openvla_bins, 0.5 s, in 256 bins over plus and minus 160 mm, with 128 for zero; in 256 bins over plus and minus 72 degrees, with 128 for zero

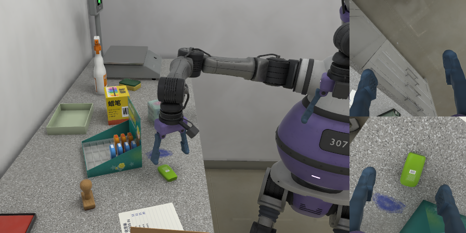R -13 113 918, -2 88 48, -86 23 -46, 92. L 390 15 771, -2 88 47, 92 21 -34, 100. Camera 607, 2 -88 -47

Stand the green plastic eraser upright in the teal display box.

115 160 153 128 128 128 143 128 128 128 128 128 128 255
